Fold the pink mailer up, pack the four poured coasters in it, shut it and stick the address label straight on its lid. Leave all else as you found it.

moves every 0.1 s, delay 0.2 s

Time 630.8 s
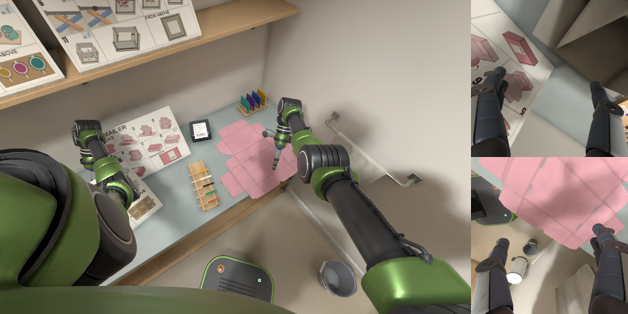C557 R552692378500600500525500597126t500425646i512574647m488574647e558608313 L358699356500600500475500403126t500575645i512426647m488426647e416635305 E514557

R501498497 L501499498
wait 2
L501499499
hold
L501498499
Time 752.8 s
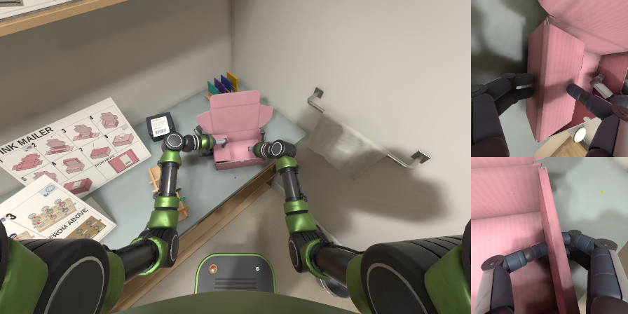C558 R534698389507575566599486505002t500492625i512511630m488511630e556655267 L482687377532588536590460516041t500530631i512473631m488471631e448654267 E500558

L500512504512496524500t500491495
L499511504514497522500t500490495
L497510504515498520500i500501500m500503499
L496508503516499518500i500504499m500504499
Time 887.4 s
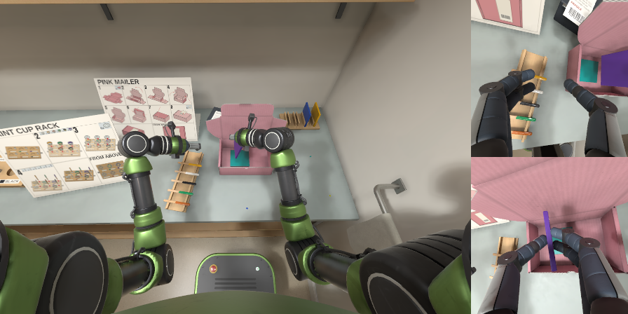C558 R506661371480580557597524501003t500490645i512509647m488510646e555656262 L458659358518586547598479501045t500532645i512469646m488470646e446656257 E500558

R513547502500501515500
R509533501501501509500
R504518500
R501508499
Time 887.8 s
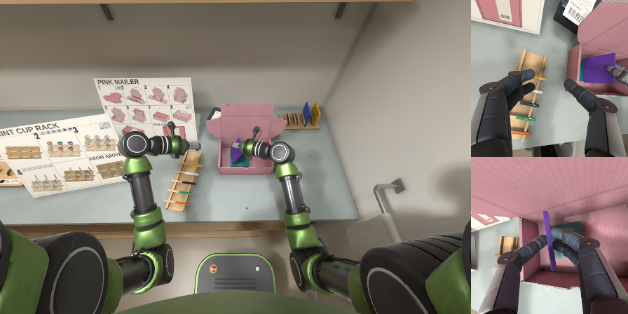C558 R508677372466575557591541500003t500490645i512509647m488510646e557657256 L457659358518586547598479501045t500532645i512469646m488470646e445656257 E500558

hold
hold
hold
hold
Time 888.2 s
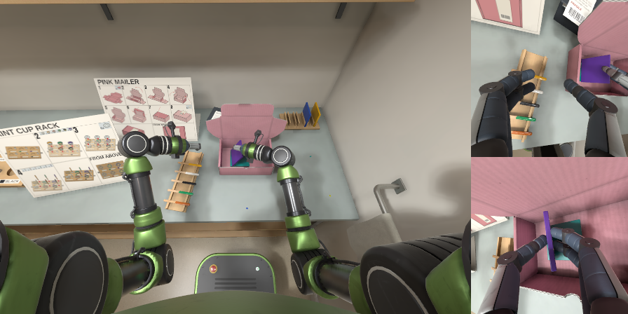C558 R509679372465574557591542500003t500490645i512509647m488510646e557657255 L457659358518586547598479501045t500532645i512469646m488470646e445656257 E500558

hold
R500500499
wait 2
R501501499t500505498i500495498m500496499
R502502499t500499500i500499500m500499500
R505504499499499499500t500498500i500501500m500502500
R507505499498499498500t500497500i500503500m500503500
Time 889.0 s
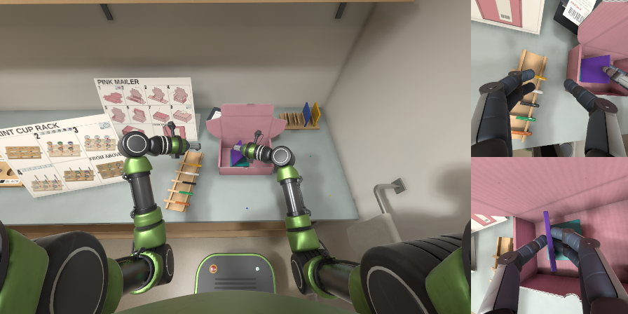C558 R509679372465574557591542500004t500489645i512510647m488510646e557657255 L457659358518586547598479501045t500532645i512469646m488470646e445656257 E500558

R509507500496498496500t500497500i500504500m500504500
R510509500495498495500t500492500i500509499m500508500
R510511501494497494500t500485500i500516499m500516500
R509512501493497494500t500478500i500522499m500523500
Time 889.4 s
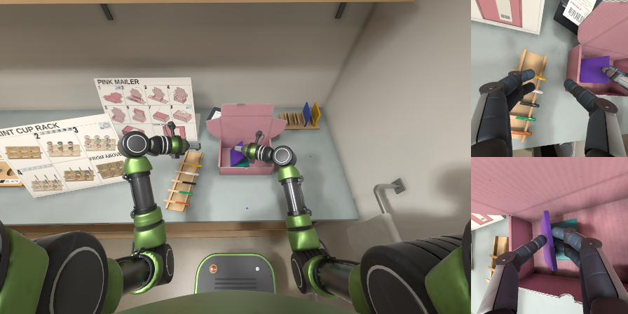C558 R511681372466576555592540501010t500486645i512513647m488513646e557657256 L457659358518586547598479501045t500532645i512469646m488470646e445656257 E500558

R508513501492497494500t500478500i500522500m500523501
R508515500491497493500m500516500
R507514500492497493500
R507515500493498493500
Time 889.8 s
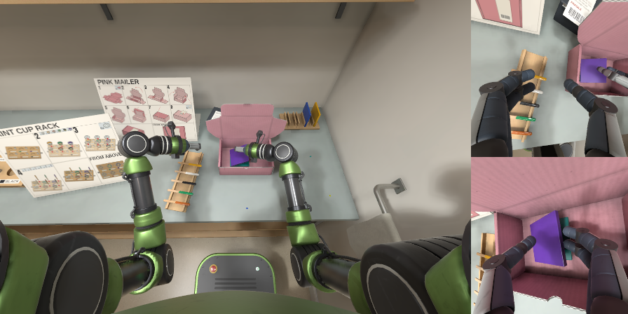C558 R514685372470582548594534501055t500463646i512535647m488536647e557656261 L457659358518586547598479501045t500532645i512469646m488470646e445656257 E500558

R507513500495499494500
R507511499t500499500
R507507499
R508504499
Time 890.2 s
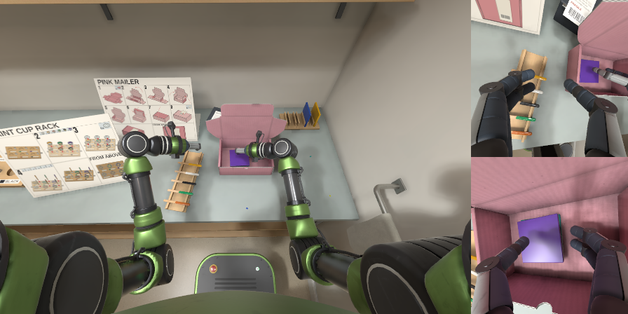C558 R516690372475588541596527501065t500459645i512540647m488541646e556655264 L457659358518586547598479501045t500532645i512469646m488470646e445656257 E500558

R507501499500500499500
R507496498
R512478496503500496500
R519458493506501493500
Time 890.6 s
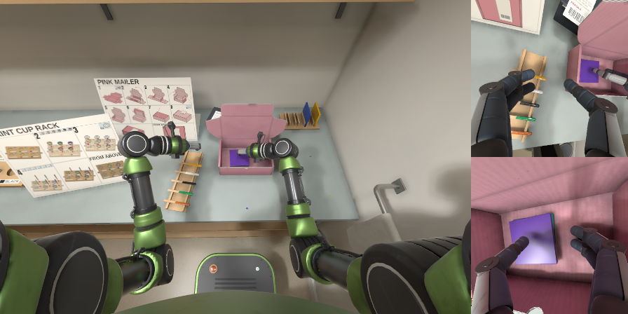C558 R519691372476588541597526500066t500458645i512541647m488541646e557655264 L457659358518586547598479501045t500532645i512469646m488470646e445656257 E500558

R528444492508501490500
R537441491509502489500
R553452493507501489500
R568466494506501490500
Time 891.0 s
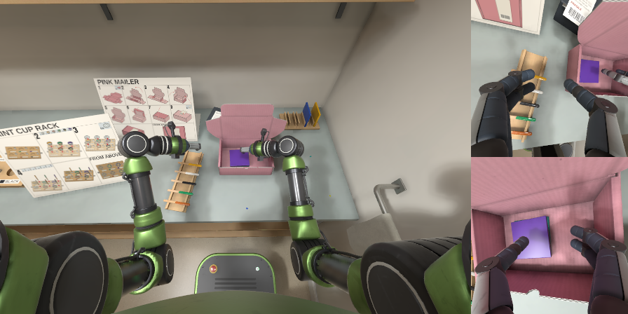C558 R526677370484587547598518501066t500458645i512541647m488541646e558656261 L457659358518586547598479501045t500532645i512469646m488470646e445656257 E500558

R581478497504500491500
R586484499503500491500
R587487506503500491500
R583489516503500491500
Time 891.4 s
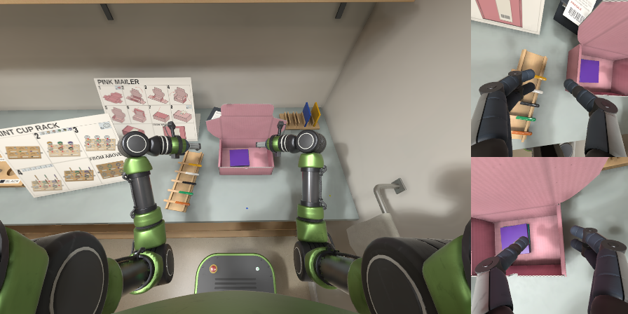C558 R545669369492585552600509501066t500458645i512541647m488541646e560656262 L457659358518586547598479501045t500532645i512469646m488470646e445656257 E500558

R574490534503500492500
R563491550502500493500
R550492564502501494500
R541492573502501494500
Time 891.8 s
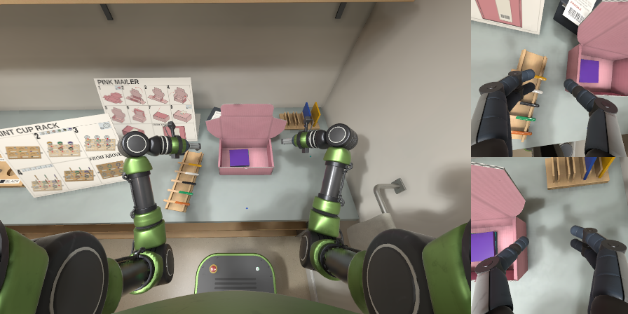C558 R570665376499584555600500502066t500458645i512541647m488541646e567653272 L457659358518586547598479501045t500532645i512469646m488470646e445656258 E500558

R534492577502501495500
R532492579502500495500
R530492579502500495500
R528493575502500495500
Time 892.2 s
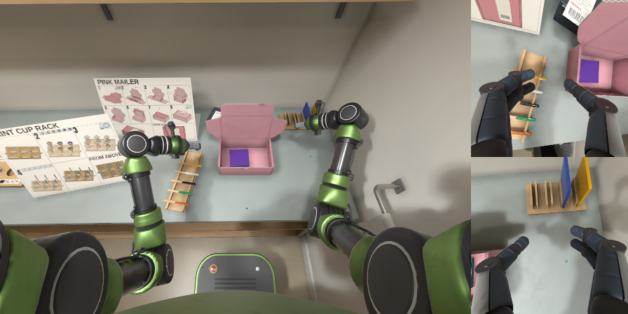C558 R583664398504583556600495501066t500458645i512541647m488541646e574643292 L457659358518586547598479501045t500532645i512469646m488470646e445656257 E500558

R520494555
R511496531
hold
hold
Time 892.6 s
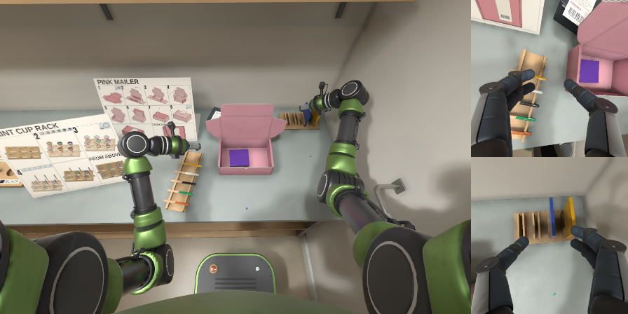C558 R592662420507582557600490502066t500458645i512541647m488541646e579630308 L457659358518586547598479501045t500532645i512469646m488470646e445656257 E500558

hold
hold
hold
hold
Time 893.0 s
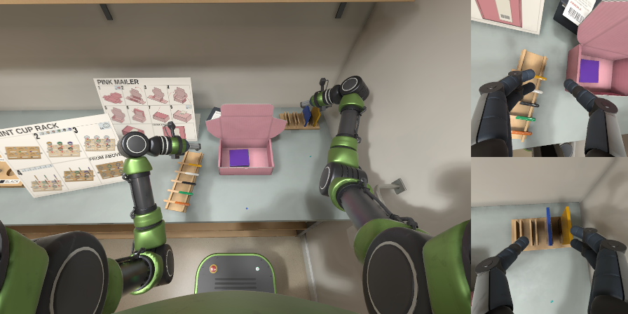C558 R592662422508582557599490501066t500458645i512541647m488541646e579629309 L457659358518586547598479501045t500532645i512469646m488470646e445656257 E500558

R499499500
hold
hold
hold
R500504502t500505500i500495500m500495500
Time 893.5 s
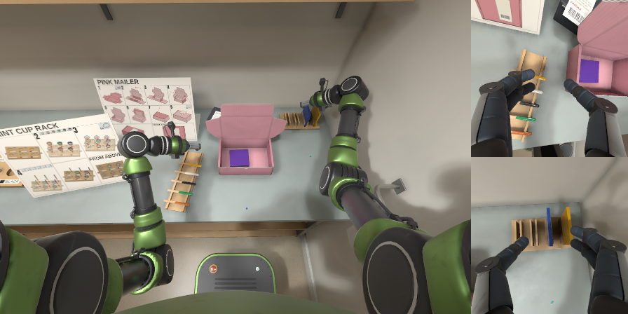C558 R592662422508582557599490501066t500458645i512541647m488541646e579629309 L457659358518586547598479501045t500532645i512469646m488470646e445656257 E500558

R501510506
R501518510t500505500m500495500
R501523512t500505500i500495500m500495500
R501526514t500505500i500495500m500495500
R501527513t500505500i500495500m500495500
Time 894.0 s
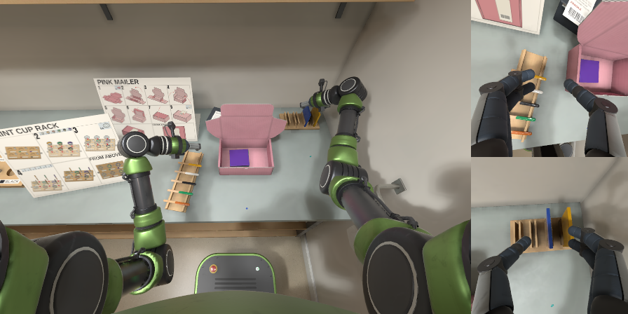C558 R593665424508582557599490501057t500463646i512536647m488537646e579627311 L457659358518586547598479501045t500532645i512469646m488470646e445656257 E500558

R501524512t500505500i500495500m500495500
R501520510t500505500i500495500m500495500
R501515508t500505500i500494500m500495500
R501511505t500505500i500494500m500495500
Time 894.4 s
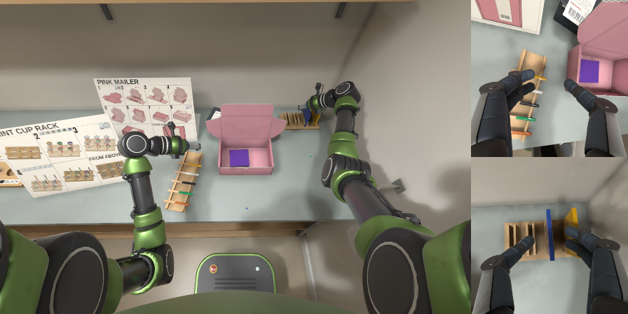C558 R593674428507582557599490501045t500468646i512531647m488531647e580623314 L457659358518586547598479501045t500532645i512469646m488470646e445656257 E500558

Rt500505500i500494500m500495500
Rt500505500i500494500m500495500
Rt500505500i500494500m500496500
Rt500505500i500494500m500495500
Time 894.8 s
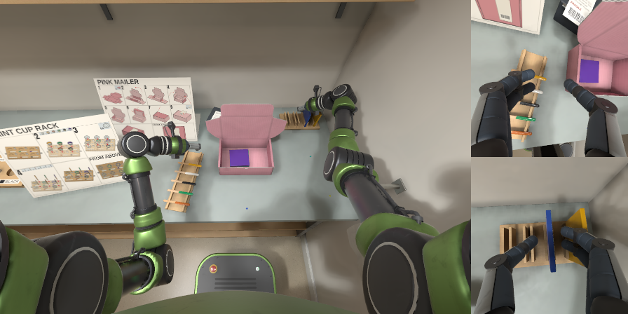C558 R593677431508582557599490501033t500474646i512524647m488525646e581620316 L457659358518586547598479501045t500532645i512469646m488470646e445656257 E500558

Rt500505500i500494500m500495500
Rt500505500i500494500
Rt500505500i500494500m500495500
Rt500505500i500494500m500496500
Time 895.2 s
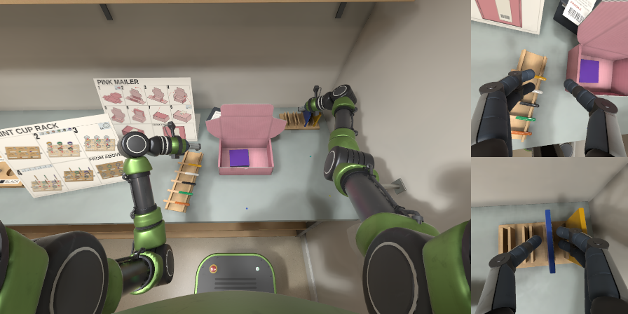C558 R594678431508582557599490501020t500481646i512517647m488519646e581620316 L457659358518586547598479501045t500532645i512469646m488470646e445656257 E500558

Rt500505500i500494500m500495500
R499498499t500505500i500494500m500495500
R499494499t500505500i500494499m500495500
R499487499t500503500i500498499m500495500
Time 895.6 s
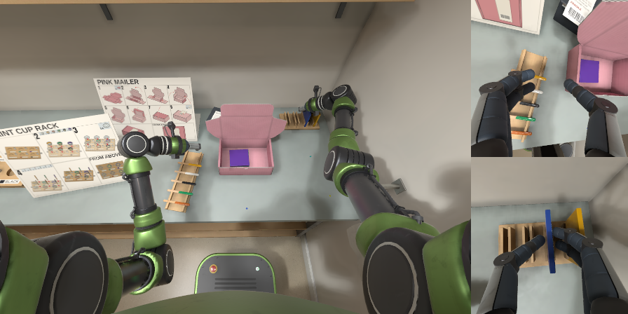C558 R593678431508582557599490501010t500486646i512511647m488515646e581620316 L457659358518586547598479501045t500532645i512469646m488470646e445656257 E500558

R499476499t500500499i500499499m500495500
R500465499t500500499m500495500
R500454498t500502499m500499500
R500447498t500507498i500496499m500498499
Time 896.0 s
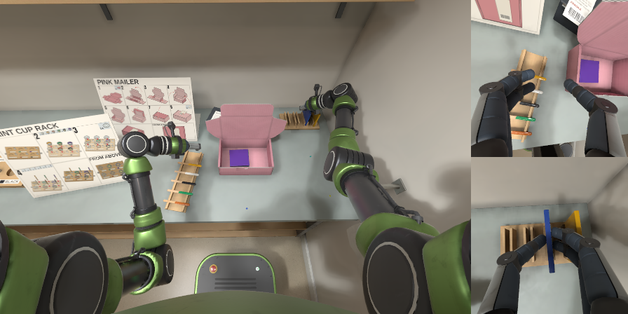C558 R593674431508582557599490501006t500487646i512510647m488510647e581621316 L457659358518586547598479501045t500532645i512469646m488470646e445656257 E500558

R500445498t500511496i500493497m500496497
R499449499t500513495i500491496m500492496
R499464499t500511495i500490496
R499479499
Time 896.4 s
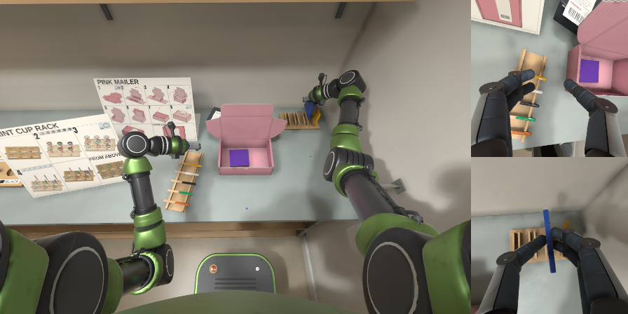C558 R594658431508581558599490501004t500489645i512510647m488510647e581620317 L457659358518586547598479501045t500532645i512469646m488470646e445656257 E500558

Rt500510496
hold
hold
hold
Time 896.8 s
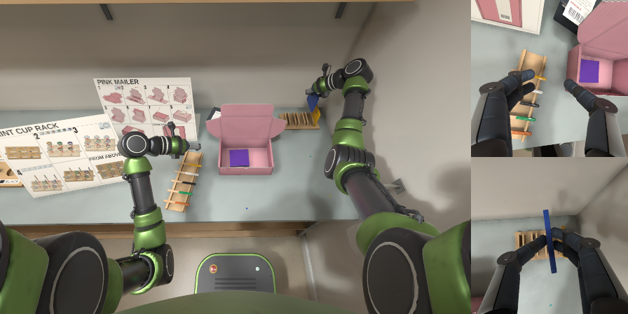C558 R593651431508582557599490501003t500489645i512509647m488510646e581619317 L457659358518586547598479501045t500532645i512469646m488470646e445656257 E500558

hold
hold
hold
R500498498
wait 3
R490499472500500501500
R481499446500500502500
R473499423500500503500
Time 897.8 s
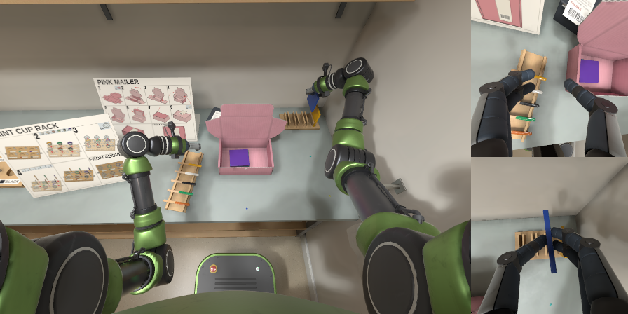C558 R594651430508582557599490501003t500489645i512509647m488510646e581620316 L457659358518586547598479501045t500532645i512469646m488470646e445656257 E500558

R470498414500500504500
R469499411500500505500
R468500410500500505500
R467500412499500505500
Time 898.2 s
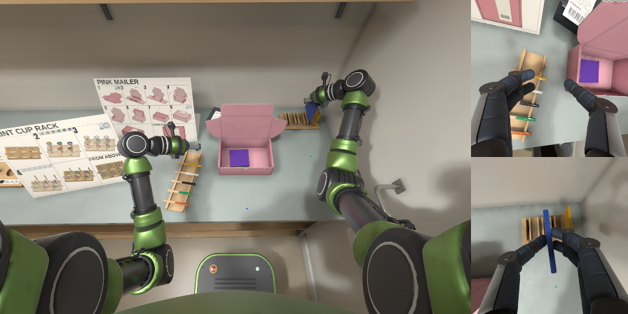C558 R586651409505581558600493501003t500489645i512509647m488510646e575639298 L457659358518586547598479501045t500532645i512469646m488470646e445656257 E500558

R462500415499500505500
R451501426499500506500
R438503440499500507500
R426505460499500508500
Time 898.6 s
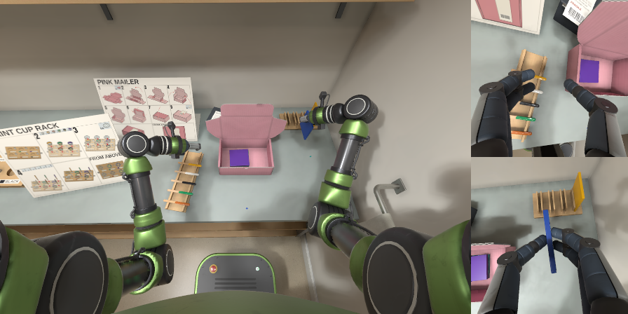C558 R576651382501582558600498501003t500489645i512509647m488510646e569651278 L457659358518586547598479501045t500532645i512469646m488470646e445656257 E500558

R418507478500500508500
R414508490500499508500t500509496m500491496
R412508497500499508500
R412508499500499509500
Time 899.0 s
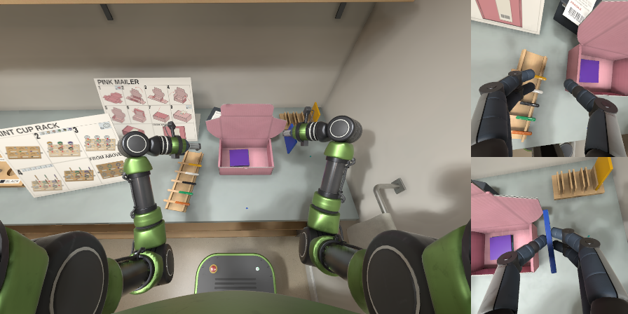C558 R553653371495582557600506500003t500489645i512509647m488510646e561655266 L457659358518586547598479501045t500532645i512469646m488470646e445656258 E500558

R411508500500500509500
R411508500500500509500
R416510500500500509500
R443522501500500513500
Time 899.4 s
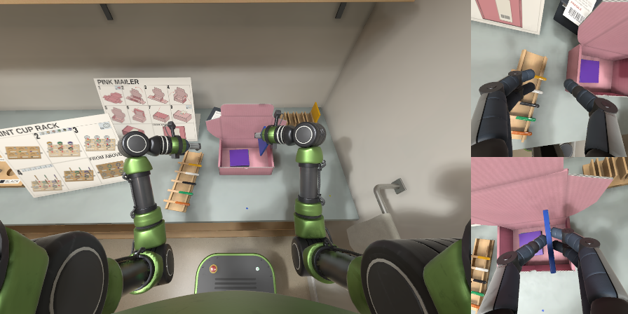C558 R526655370488581557599514501003t500489645i512509647m488509646e556655264 L457659358518586547598479501045t500532645i512469646m488470646e445656257 E500558

R474537502501500517500
R500548503501500520500
R512551503501500520500
R512542502500500515500
